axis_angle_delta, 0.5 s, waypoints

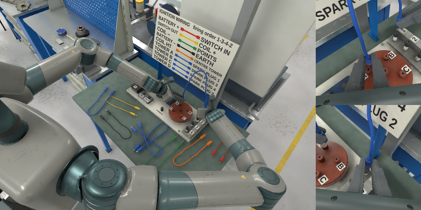R 725 -328 126, 65 30 -70, 42 -91 -1, 15. L 728 -184 124, 51 -52 -69, -71 -70 0, 14. Base. Camera 31 -410 1005, 53 30 -80, 49 -87 1

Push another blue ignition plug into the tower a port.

right position: 0.0 0.0 0.0; rotation: 0.55 -0.82 0.18 0.2; gripper: 0.0
left position: 0.7 0.2 -0.5; rotation: 0.96 -0.16 0.25 0.5; gripper: 0.0
base: 0.0 0.0 0.0
